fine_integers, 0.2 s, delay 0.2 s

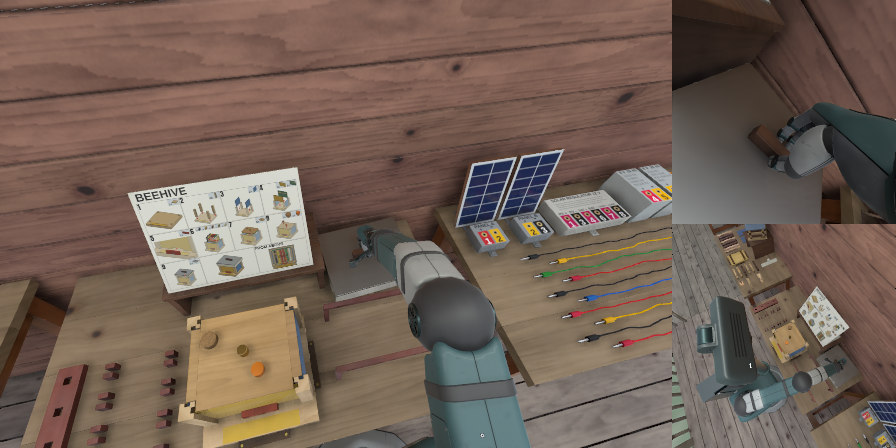R 237 685 69, 14 -1 -99, 8 100 0, 14, tips 16 31 124, 25 60 125, 4 60 125. Base. Head 70 53. Camera -34 243 873, 21 57 -80, 94 -35 0
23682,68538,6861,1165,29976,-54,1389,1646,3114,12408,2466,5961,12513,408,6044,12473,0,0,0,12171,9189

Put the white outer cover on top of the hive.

23666,68570,8817,1157,29968,-58,0,1846,6214,11008,2016,3920,11627,448,4987,12005,10,0,2,12163,9189
